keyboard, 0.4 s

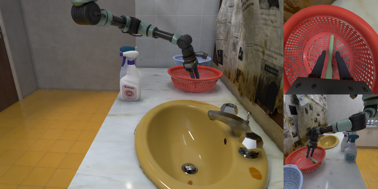R 302 363 1076, 36 93 11, -55 30 -78, 34. Camera 1224, 0 37 93, 100 1 0

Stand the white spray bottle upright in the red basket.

> a1 r24
